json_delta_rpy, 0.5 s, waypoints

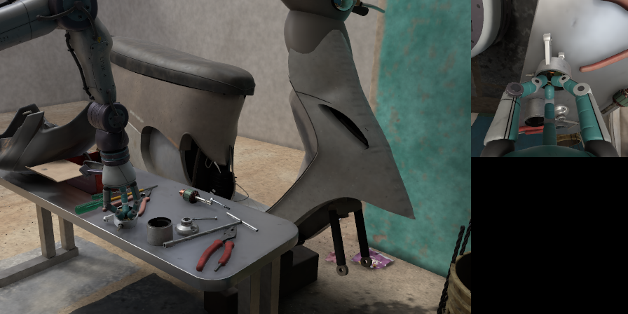R 429 -26 488, 11 -1 -99, 98 -15 11, 8, tips 0 -11 123, 9 5 122, -10 6 123. Camera -155 -843 932, 73 61 -30, 65 -76 1

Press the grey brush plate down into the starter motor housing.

{"arm": {"position": {"x": -0.1, "y": -0.5, "z": -1.1}, "rotation": {"roll": -0.1, "pitch": 0.3, "yaw": 0.0}, "grip": 0.12, "thumb": {"thumb_x": 0.0, "thumb_y": -2.8, "thumb_z": 2.5}, "index": {"index_x": 6.6, "index_y": 4.3, "index_z": 3.2}, "middle": {"middle_x": -0.1, "middle_y": -0.2, "middle_z": 1.9}}}
